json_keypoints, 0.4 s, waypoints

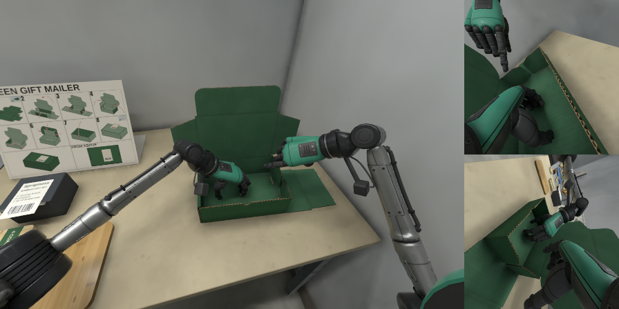R 464 -242 118, 57 -4 -82, 6 100 -1, 71, tips 15 -12 123, 17 105 124, 5 43 79, -10 40 66, -21 39 60. L 451 -75 17, 1 0 -100, -6 100 -1, 56, tips 15 -12 124, 21 -80 126, 4 -85 125, -12 -83 121, -28 -85 109. Base. Head -10 38. Camera 114 -13 504, 72 -14 -68, -17 -98 1
{"right": {"points": [395.2, -236.2, 215.9, 461.0, -286.9, 118.1, 466.9, -196.3, 117.3], "thumb": [15.1, -11.5, 122.8], "index": [17.0, 105.4, 124.0], "middle": [5.2, 43.3, 79.3], "ring": [-10.2, 40.2, 65.8], "little": [-21.2, 38.6, 59.7]}, "left": {"points": [449.7, -74.4, 137.4, 449.3, -37.2, 17.2, 453.5, -112.8, 17.6], "thumb": [14.8, -11.7, 124.3], "index": [21.0, -80.2, 125.6], "middle": [3.9, -84.6, 125.5], "ring": [-12.4, -83.3, 121.3], "little": [-27.9, -85.4, 108.8]}, "base": [0.0, 0.0, 0.000], "head": [-0.173, 0.669]}

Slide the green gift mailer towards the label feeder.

{"right": {"points": [398.0, -237.5, 214.5, 463.4, -288.2, 116.4, 469.3, -197.3, 115.7], "thumb": [15.1, -12.2, 122.6], "index": [15.6, 106.1, 123.6], "middle": [6.0, 43.2, 75.0], "little": [-20.9, 38.7, 59.8]}, "left": {"points": [450.5, -76.3, 118.8, 448.6, -29.1, 0.2, 453.9, -116.3, -2.4], "thumb": [16.8, -8.7, 125.3], "index": [21.1, -96.2, 124.6], "middle": [3.9, -84.6, 126.5], "ring": [-12.3, -83.4, 121.3]}, "base": [0.1, 0.0, 0.000], "head": [-0.175, 0.669]}
